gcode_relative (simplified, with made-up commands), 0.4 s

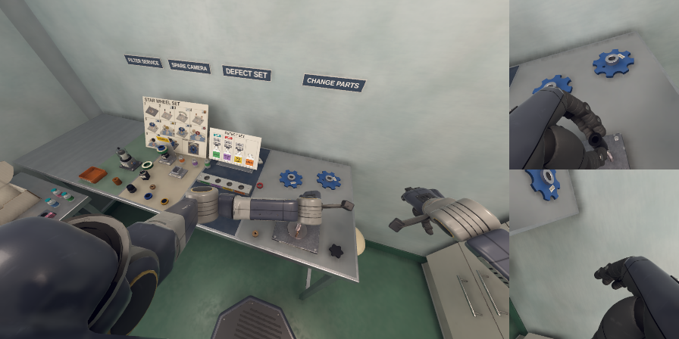R 529 -387 1081, 17 -54 -83, 96 29 1, 96, tips 15 -12 123, 21 106 124, 4 106 125, -13 107 122, -28 104 102. L 509 -107 977, 8 -35 -93, -98 -19 -2, 11, tips 13 -33 124, 23 -58 125, 7 -60 126, -10 -43 56, -22 -42 51. Base. Camera 110 23 1577, 65 21 -73, 31 -95 0

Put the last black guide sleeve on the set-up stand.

T2 G91 G1 X-1.2 Y-4.3 Z-8.5 A1.3 B0.0 C0.0 S0.0
T2 M100 (thumb) 1.5 1.1 0.7
